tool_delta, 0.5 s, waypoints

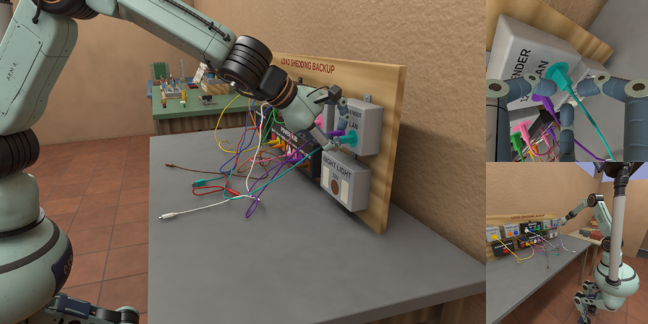R 189 207 670, 74 63 24, -60 78 -19, 27, tips 0 -22 133, 19 11 132, -19 11 133. Base. Camera 424, -1 35 93, 100 4 0

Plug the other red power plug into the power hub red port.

R481492451502506504499t500500500i499500500m500500500 B500500500
